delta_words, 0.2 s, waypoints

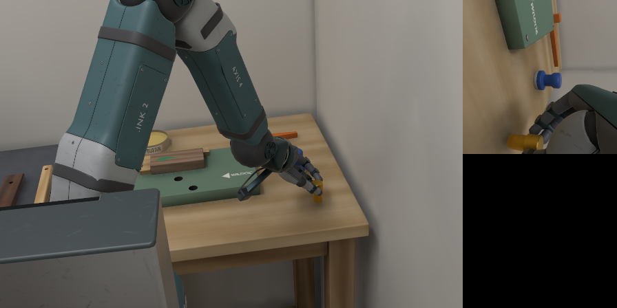R 109 654 1033, 65 76 4, -6 0 100, 19, tips 15 30 124, 21 63 126, 4 64 125. Base. Camera 700, -4 48 88, 100 9 0

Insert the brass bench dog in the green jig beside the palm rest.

R left 23 up 20 away 7 tipaway 0 close 14t501509498i500493498m500498499 B500500500
